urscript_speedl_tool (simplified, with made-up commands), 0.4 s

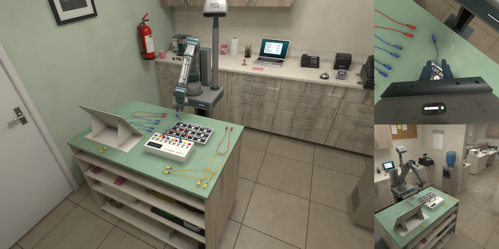R -108 871 1409, -11 90 43, 97 0 24, 25. Base. Camera 996, -3 58 81, 100 6 0

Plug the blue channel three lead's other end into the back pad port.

speedl(in_tool([0.059, 0.007, 0.217, 0.34, 0.63, -0.47]), a=5)
rq_move(196)
set_base([0.000, 0.000, 0.000])
